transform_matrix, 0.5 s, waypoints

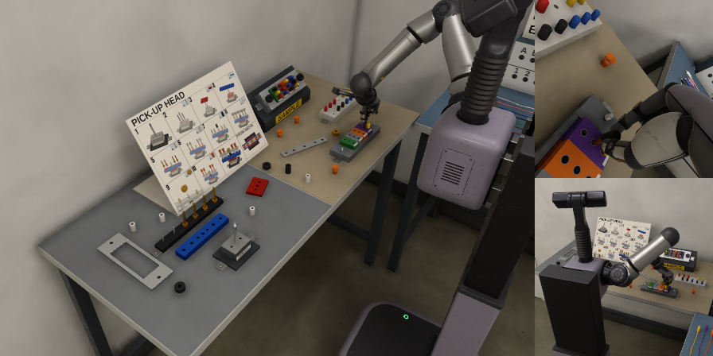R 399 -312 923, 0 0 -100, -9 -100 0, 2, tips 13 28 104, 13 49 106, 6 38 54, -8 36 48. Base. Camera -48 1016 1833, 40 -64 -65, -85 -53 0
matrix: 0.996 -0.088 0.004 0.399 -0.088 -0.996 0.004 -0.312 0.003 -0.005 -1.000 0.923; gripper: 0.002; thumb: 0.013 0.028 0.104; index: 0.013 0.049 0.106; middle: 0.006 0.038 0.054; ring: -0.008 0.036 0.048
base: 0.000 0.000 0.000

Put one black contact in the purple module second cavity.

matrix: 0.996 -0.091 0.004 0.399 -0.091 -0.996 0.001 -0.313 0.003 -0.001 -1.000 0.919; gripper: 0.000; thumb: 0.014 0.035 0.103; index: 0.014 0.042 0.103; middle: 0.006 0.037 0.055; ring: -0.008 0.035 0.049
